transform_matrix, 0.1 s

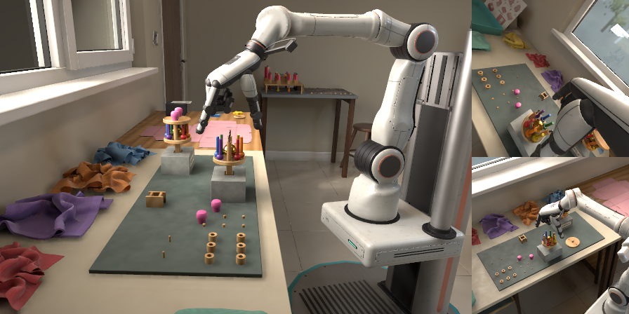R 542 27 204, 0 0 -100, 99 17 0, 99, tips 21 -16 175, 21 148 176, 9 62 105, -14 57 94, -30 55 85. Base. Camera 745 937 410, -23 -93 -30, -97 23 1
matrix: -0.165 0.986 0.001 0.542 0.986 0.165 -0.001 0.027 -0.001 0.001 -1.000 0.204; gripper: 0.099; thumb: 0.021 -0.016 0.175; index: 0.021 0.148 0.176; middle: 0.009 0.062 0.105; ring: -0.014 0.057 0.094; little: -0.030 0.055 0.085
base: 0.000 0.000 0.000

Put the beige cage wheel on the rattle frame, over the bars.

matrix: -0.148 0.989 0.001 0.541 0.989 0.148 -0.001 0.025 -0.002 0.001 -1.000 0.205; gripper: 0.097; thumb: 0.022 -0.011 0.176; index: 0.021 0.146 0.177; ring: -0.014 0.058 0.093; little: -0.030 0.056 0.085
